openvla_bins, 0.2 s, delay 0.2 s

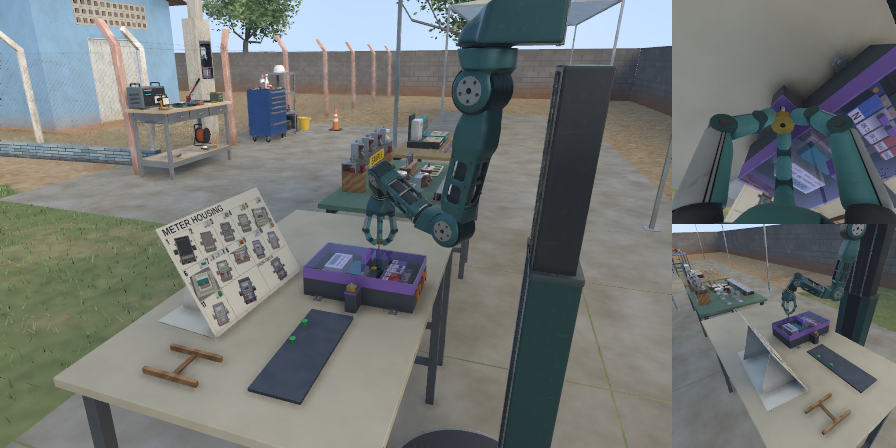R 139 51 1454, 0 94 34, -9 34 -94, 20, tips 0 -19 152, 15 9 151, -15 9 151. Base. Camera 646, 0 -94 -34

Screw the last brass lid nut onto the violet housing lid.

128 132 130 128 128 128 9 128 128 128 128 127 128 128 128 128 128 128 128
